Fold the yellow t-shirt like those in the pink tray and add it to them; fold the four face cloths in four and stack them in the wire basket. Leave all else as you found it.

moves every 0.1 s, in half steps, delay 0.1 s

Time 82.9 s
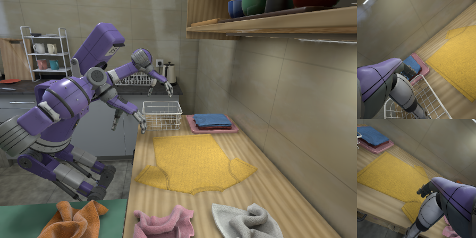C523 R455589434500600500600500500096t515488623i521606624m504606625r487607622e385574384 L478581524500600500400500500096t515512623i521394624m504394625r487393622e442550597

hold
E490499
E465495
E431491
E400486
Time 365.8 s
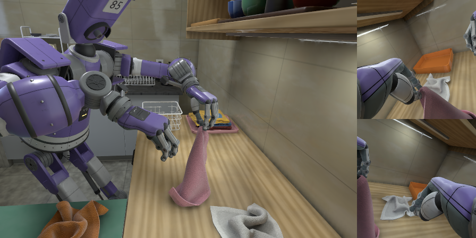C523 R495570364537593510586470458000t511547622i523548625m504563625r488551622e394544326 L524570403511595469430529565000t513461624i522446626m504449625r487453622e501547508

hold
hold
hold
hold
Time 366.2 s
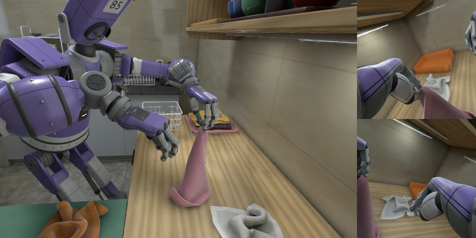C523 R495570364537593510586470458000t511547622i523548625m504563625r488551622e394544326 L524570403511595469430529565000t513461624i522446626m504449625r487453622e501547508

hold
Ri500501500
hold
hold
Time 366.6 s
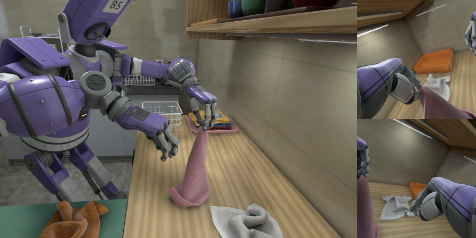C523 R495570364537593510586470458000t511547622i523547625m504563625r488551622e394544326 L524570403511595469430529565000t513461624i522446626m504449625r487453622e501547508

hold
hold
L501500497 B500500501
L501500493 B499500503
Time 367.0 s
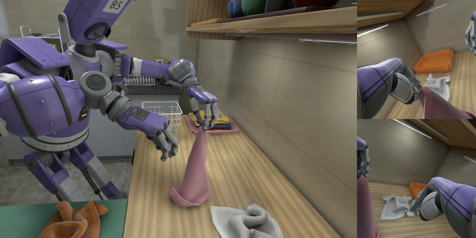C523 R495570364537593510586470458000t511547622i523548625m504563625r488551622e394544326 L524570403511595469430529565000t513461624i522446626m504449625r487453622e501547508

Rt503500501 L499500489500502500500 B498500506
L498500487500504500500 B497499508
L499500483500504500500 B497498510
L501500478500504500500 B496498512
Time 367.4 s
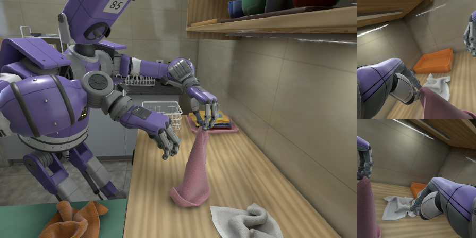C523 R496570366536593510587470460000t511548622i523548625m504563625r488551622e396544326 L524570403511595469430529565000t513461624i522446626m504449625r487453622e500547508

Rt502499500 L501500473500506500500e504492480 B495498515
Re500492500 L499498474500506500500 B495497516
L499498472499506498500 B494497518
R499500498 L499500466500508500500 B493497519
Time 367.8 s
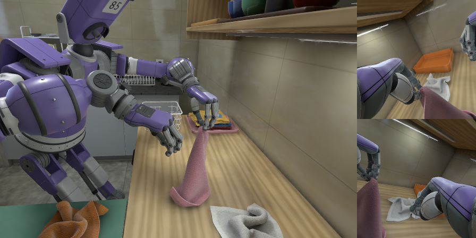C523 R497570370536593512588470464000t511548622i523548625m504563625r488551622e399543325 L524570403511595470430529565000t513461624i522446626m504449625r487453622e496546508

L500502463500508500500 B493497521
L498498462498508501500 B493496522
L499500462500510500500 B493496523
L499500460500510500500 B492496524
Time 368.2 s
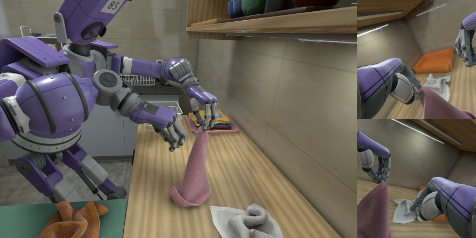C523 R499570376535593514591470470000t511547622i523548625m504563625r488551622e403543325 L524570402511595469430529565000t513461624i522446626m504449625r487453622e491546507

L500500460499510498500 B492496524
L500500460499510498500 B492496524
L500500458500510500500 B492496524
L499500459498508501500 B492497524
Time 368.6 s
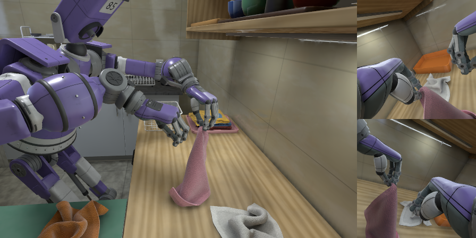C523 R501570383534593517592470476000t511547622i523548625m504563625r488551622e409543326 L524570403512595470430529566000t513461624i522446626m504449625r487453622e484546506

L499498461498508500500 B493497523
L498498466500508500500e503490469 B493497522
L501500465500508500500 B493496521
L499500465500508500500 B494496520
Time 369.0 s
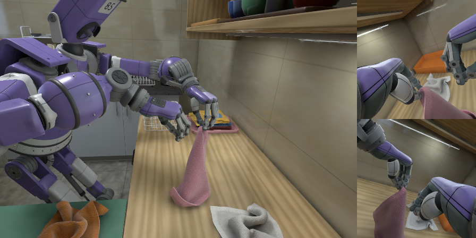C523 R502570390533593519594470483000t511547622i523548625m504563625r488551622e414543327 L524570403511595469430529565000t513461624i522446626m504449625r487453622e478545504

L498500468500508500500 B494497519
L499500472500506500500 B494498516
L501500478500506498500 B495498514
L499498478 B496498513
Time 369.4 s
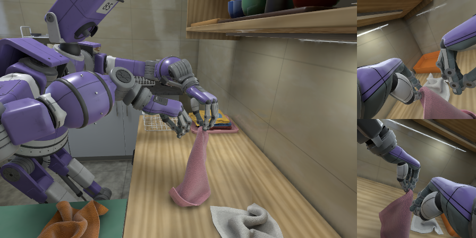C523 R502570396532593521595470488000t511547622i523548625m504563625r488551622e419543327 L524570403511595469430530565000t513461624i522446626m504449625r487453622e472544501

Ri500501501 L502500482500504500500 B497498511
L500500486 B497498509
L499500490500502500500 B498499507
L499500494
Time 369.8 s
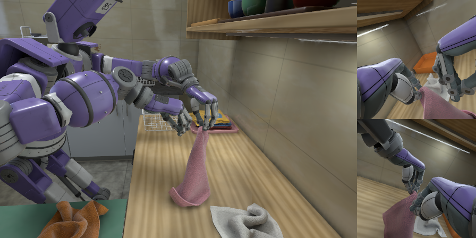C523 R503570398531593522595470490000t511547622i523549625m504563625r488551622e421543328 L524570403512595470430529565000t513461624i522446626m504449625r487453622e470544500

hold
hold
hold
hold
hold
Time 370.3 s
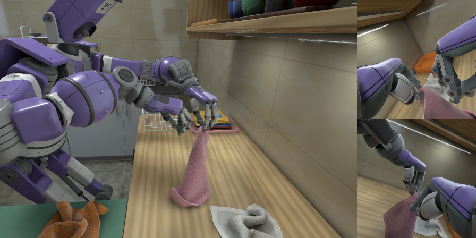C523 R503570399531593522595470491000t511547622i523549625m504563625r488551622e422543328 L524570403512595470430529565000t513461624i522446626m504449625r487453622e469544500

hold
hold
R498502500t502499500i501501500 L501504508
R496502498t501493501i502506501m500503500r499505500 L500508516500502500500
R496504498500498502500t501481502i501516502m500507500r499515501 L500510524
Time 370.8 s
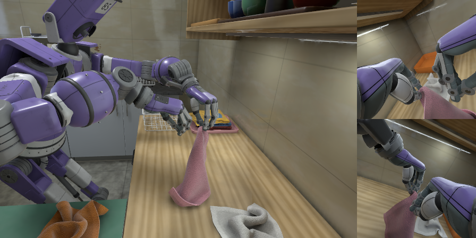C523 R503570398531592522595470491000t511547622i523548625m504563625r488551622e421543328 L524571404512595470430529565000t513461624i522446626m504449625r487453622e469544501

R496504498t501475502i501521502m500508501r500518500 L503514528502502498500
R494504497498498502500t501480501i500518501m500506501r501512499 L501518532502504498500
R492506497498496504500i499511499m500503500r501509499 L502522540502504500500
R490508497t501496500i498504499 L502524546502506500500
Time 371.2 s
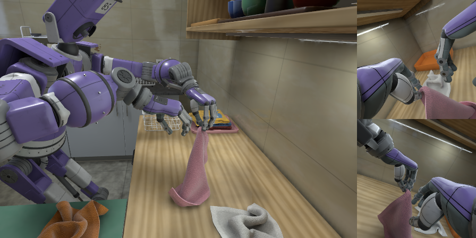C523 R501571398529593522596472492034t513522624i524571627m504572626r488569622e420542327 L524574410512595470432530567000t513461624i522446626m504449625r487453622e468547506

R490508497500496504500t501499500i498501499 L503528552502506498500
R487508495498496504500t501500500 L501532554502506498500
R487508495498496504500 L501534556502506498500
R487508495498496504500t501501500i499500499 L501534556502506500500e484512546
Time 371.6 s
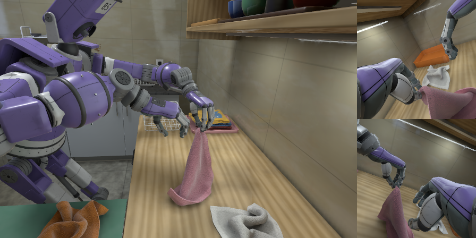C523 R499573397526594522597475495037t514520624i522573626m504572625r488573622e418541327 L525580421512595471435530570000t513461624i522446626m504449625r487453622e466550515

R487508495498496504500 L501536556502506500500e484510544
R487510495498496504500i499500500 L501538554502506498500e482514542
R488510497500496504500 L501538554502506498500
R488508497500496504500 L501538552502506500500
